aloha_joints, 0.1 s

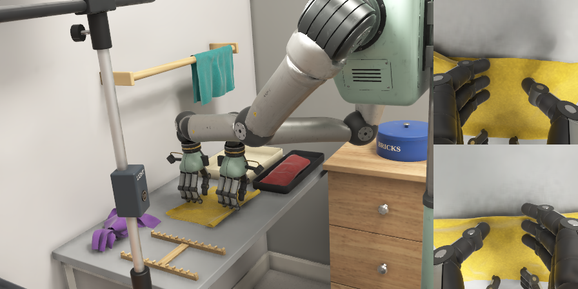R joints 12 -4 -37 90 19 -99 -72, 481 2 793, 6 1 -100, 0 100 1, 40, tips 0 -30 145, 23 28 147, 0 28 147, -23 28 147. L joints 40 -14 -15 44 -19 -89 130, 619 1 787, -5 0 -100, 1 -100 0, 40, tips 0 30 145, 23 -28 147, 0 -28 146, -23 -28 147. Torso joints 802. Base. Camera -245 1092 1393, 55 -78 -31, -83 -55 -9
[0.691, -0.236, -0.262, 0.776, -0.338, -1.545, 2.274, 0.32, 0.000, 0.030, 0.145, 0.023, -0.028, 0.147, 0.000, -0.028, 0.146, -0.023, -0.028, 0.147, 0.210, -0.063, -0.644, 1.567, 0.334, -1.722, -1.253, 0.31, 0.000, -0.030, 0.145, 0.023, 0.028, 0.147, 0.000, 0.028, 0.147, -0.023, 0.028, 0.147, 0.802, 0.000, 0.000, 0.000]

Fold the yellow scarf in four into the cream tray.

[0.711, -0.240, -0.266, 0.733, -0.327, -1.521, 2.268, 0.32, 0.000, 0.030, 0.145, 0.023, -0.028, 0.147, 0.000, -0.028, 0.146, -0.023, -0.028, 0.147, 0.213, -0.070, -0.635, 1.544, 0.330, -1.706, -1.258, 0.32, 0.000, -0.030, 0.145, 0.023, 0.028, 0.147, 0.000, 0.028, 0.147, -0.023, 0.028, 0.147, 0.802, 0.000, 0.000, 0.000]
